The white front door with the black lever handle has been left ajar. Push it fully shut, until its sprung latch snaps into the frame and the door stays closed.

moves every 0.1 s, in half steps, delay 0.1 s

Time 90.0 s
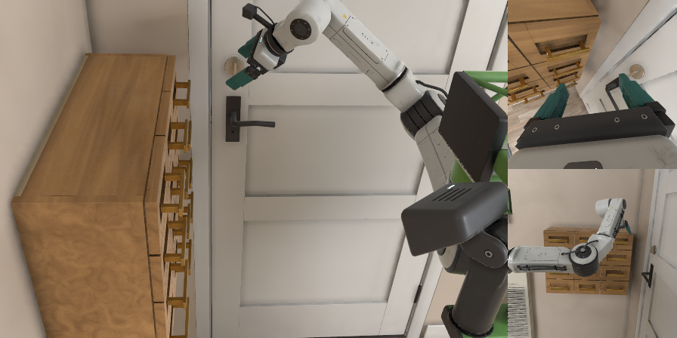C534 R493627540440566544523461589094e597632499

done
